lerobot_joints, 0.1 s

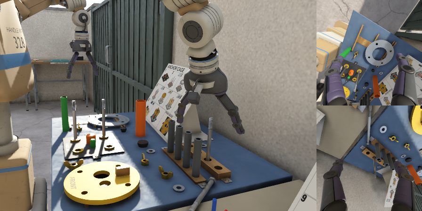R joints 110 53 -119 80 -55 18 -8, 514 -388 186, 32 26 -91, -64 77 -1, 126, tips 0 -75 146, 0 73 147. L joints 131 46 -122 131 -71 20 21, 306 299 221, 0 0 -100, 86 50 0, 126, tips 0 75 146, 0 -74 147. Torso joints 548. Base. Camera 182 -869 367, 38 89 -24, 92 -38 3
{"right_j1.pos": 110.3, "right_j2.pos": 53.3, "right_j3.pos": -118.6, "right_j4.pos": 80.5, "right_j5.pos": -54.6, "right_j6.pos": 17.6, "right_j7.pos": -7.5, "right_grip.pos": 100, "right_thumb_x.pos": 0.0, "right_thumb_y.pos": -74.7, "right_thumb_z.pos": 146.1, "right_index_x.pos": 0.0, "right_index_y.pos": 73.3, "right_index_z.pos": 146.7, "left_j1.pos": 131.4, "left_j2.pos": 45.9, "left_j3.pos": -121.9, "left_j4.pos": 130.9, "left_j5.pos": -71.4, "left_j6.pos": 19.8, "left_j7.pos": 20.6, "left_grip.pos": 100, "left_thumb_x.pos": 0.0, "left_thumb_y.pos": 74.6, "left_thumb_z.pos": 146.0, "left_index_x.pos": 0.0, "left_index_y.pos": -74.0, "left_index_z.pos": 146.6, "t1.pos": 547.9, "forward.pos": 0.0, "left.pos": 0.0, "turn_left.pos": 0.0}

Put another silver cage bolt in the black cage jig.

{"right_j1.pos": 109.5, "right_j2.pos": 54.2, "right_j3.pos": -118.9, "right_j4.pos": 80.9, "right_j5.pos": -54.3, "right_j6.pos": 17.3, "right_j7.pos": -8.1, "right_grip.pos": 93, "right_thumb_x.pos": 0.0, "right_thumb_y.pos": -63.7, "right_thumb_z.pos": 146.1, "right_index_x.pos": 0.0, "right_index_y.pos": 62.3, "right_index_z.pos": 146.7, "left_j1.pos": 131.4, "left_j2.pos": 45.9, "left_j3.pos": -121.8, "left_j4.pos": 130.9, "left_j5.pos": -71.4, "left_j6.pos": 19.8, "left_j7.pos": 20.6, "left_grip.pos": 100, "left_thumb_x.pos": 0.0, "left_thumb_y.pos": 74.6, "left_thumb_z.pos": 146.0, "left_index_x.pos": 0.0, "left_index_y.pos": -74.0, "left_index_z.pos": 146.5, "t1.pos": 547.9, "forward.pos": 0.2, "left.pos": 0.0, "turn_left.pos": 0.0}
